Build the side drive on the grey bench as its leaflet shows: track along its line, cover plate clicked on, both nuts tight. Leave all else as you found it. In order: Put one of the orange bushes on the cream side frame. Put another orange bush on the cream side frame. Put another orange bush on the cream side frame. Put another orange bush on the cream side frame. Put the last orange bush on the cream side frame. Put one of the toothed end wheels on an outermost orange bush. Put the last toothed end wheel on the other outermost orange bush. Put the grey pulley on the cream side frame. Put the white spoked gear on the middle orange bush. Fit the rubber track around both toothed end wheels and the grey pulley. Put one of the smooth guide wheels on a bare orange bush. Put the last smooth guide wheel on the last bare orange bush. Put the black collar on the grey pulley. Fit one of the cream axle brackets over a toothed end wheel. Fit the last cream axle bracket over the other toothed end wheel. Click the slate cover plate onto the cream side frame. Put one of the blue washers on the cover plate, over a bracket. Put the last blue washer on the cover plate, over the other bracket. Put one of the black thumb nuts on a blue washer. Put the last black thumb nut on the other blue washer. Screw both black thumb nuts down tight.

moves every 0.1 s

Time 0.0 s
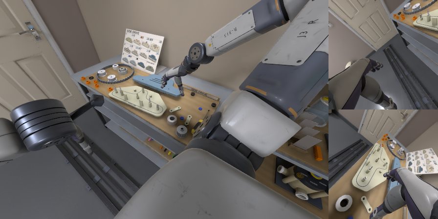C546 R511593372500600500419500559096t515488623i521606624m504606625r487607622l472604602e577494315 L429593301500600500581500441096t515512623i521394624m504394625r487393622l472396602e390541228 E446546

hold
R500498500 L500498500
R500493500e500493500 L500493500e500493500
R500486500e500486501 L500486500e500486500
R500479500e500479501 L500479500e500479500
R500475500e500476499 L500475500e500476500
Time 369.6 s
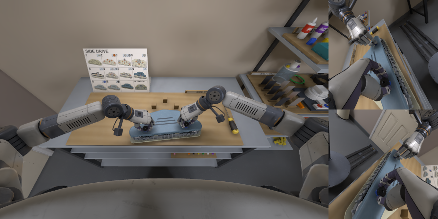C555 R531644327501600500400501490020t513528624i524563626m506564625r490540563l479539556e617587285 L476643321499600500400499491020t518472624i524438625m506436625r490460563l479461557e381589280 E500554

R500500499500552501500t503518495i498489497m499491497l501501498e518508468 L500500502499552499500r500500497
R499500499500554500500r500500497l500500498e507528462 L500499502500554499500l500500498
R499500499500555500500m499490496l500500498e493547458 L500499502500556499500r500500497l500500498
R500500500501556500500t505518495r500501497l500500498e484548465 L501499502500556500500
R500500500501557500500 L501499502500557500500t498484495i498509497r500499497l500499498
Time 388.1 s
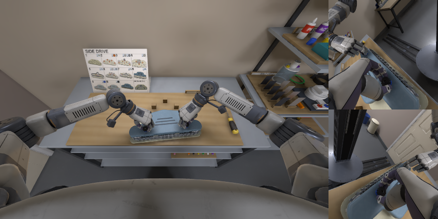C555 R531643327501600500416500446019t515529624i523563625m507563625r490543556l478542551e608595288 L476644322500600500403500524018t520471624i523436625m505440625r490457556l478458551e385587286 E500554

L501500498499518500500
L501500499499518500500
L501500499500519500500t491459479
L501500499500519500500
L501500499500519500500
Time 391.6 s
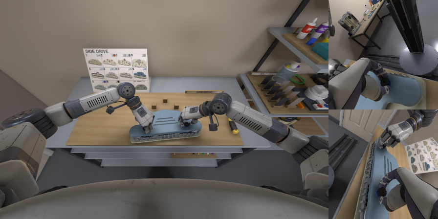C555 R531643327500600500404500526018t508529623i525560625m511565625r490543556l478542551e619596273 L476644321501600500428500569019t515471624i523437625m506438625r490457556l478458551e395588296 E500554

R501500502500508500500
R501500502500507500500
R501500502500507500500t520540479i496483493m498477488
R501500502500507500500
R501500502500508500500i496482492m501481491
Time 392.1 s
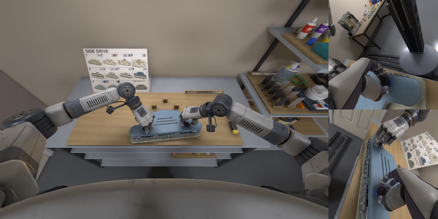C555 R531643327500600500407500536016t513529623i525562625m500559623r490543556l478542551e620597272 L476644321501600500428500569019t515471624i523437625m506438625r490457556l478458551e395588296 E500554

R500500501500507500500i496480491m506491496
R500500500500498500500 L500500500500500500500
Rm503486493
Rt514538480i494478491m501482492
hold
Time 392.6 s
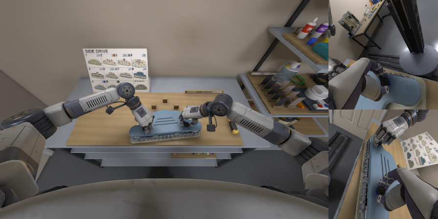C555 R531643327500600500406500535017t516530623i526563625m505562625r490543556l478542551e620597272 L476643321500600500427501569019t515471624i523437625m506437625r490457556l478458551e394588295 E500554

hold
hold
hold
R499500498500506500500 L501500500500505500500
R499500498500510500500 L501500500500510500500
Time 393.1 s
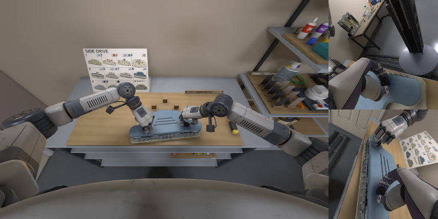C555 R531643327500600500408499539018t516530623i525563625m505562625r490543556l478542551e620597271 L476644321501600500430501571019t515471624i523437625m506438625r490457556l478458551e395588295 E500554

R499500498499512500500 L501500500500512500500
R499500499499512500500 L501500500500512500500
R499500499500513500500 L500500500500512500500
R499500499500512500500 L500500500500511500500
R499500499500509500500 L500500500500509500500
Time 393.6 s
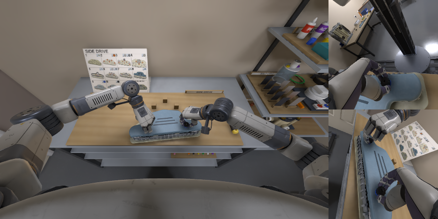C555 R531643327499600500416499554018t514530623i525563625m505563625r490543556l478542551e620598269 L476643321501600499443501582018t518471624i523437625m506438625r490457556l478458551e398588298 E500554

R499500499500506499500 L500500500500506500500
R499500499500504499500 L500500500500505500500
R500500500500499500500i495477490m500481491 L500500500500499500500
hold
hold
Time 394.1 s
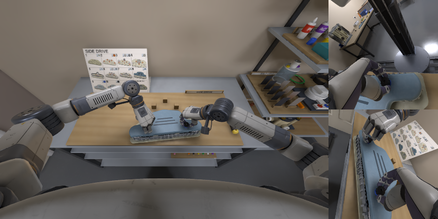C555 R531643327499600501416499555017t516530623i529562625m507562625r490543556l478542551e620598268 L476644321501600499443501582018t517471624i523437625m506438625r490457556l478458551e399588299 E500554

hold
hold
Ri491477489m498481490
hold
hold
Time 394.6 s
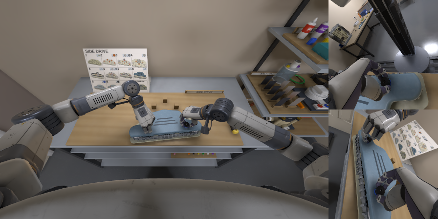C555 R531643328499600501417499555016t517530623i533560624m509562625r490543556l478542551e620598268 L476644321501600499443501582018t517471624i523437625m506438625r490457556l478458551e399588298 E500554

hold
Rt513539480i487478489m496481490
hold
L500500500
Rm501484492
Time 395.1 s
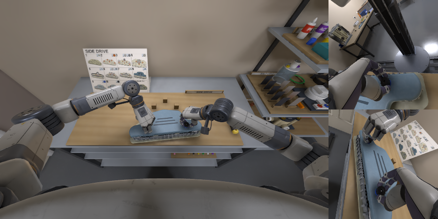C555 R531643327499600501416499555016t515530623i528562625m503561624r490543556l478542551e620598269 L476644321501600499443501582018t517471624i523437625m506438625r490457556l478458551e399588299 E500554

hold
hold
hold
hold
hold
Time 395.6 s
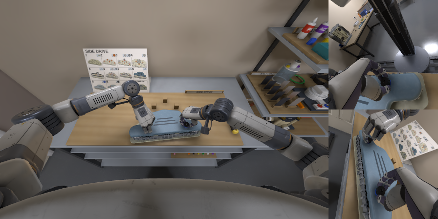C555 R531643327499600501416499555017t515530623i528562625m506562624r490543556l478542551e620598269 L476644321501600499443501582019t517471624i523437625m506438625r490457556l478458551e399588299 E500554

Ri492475488
hold
hold
Ri496475489
hold
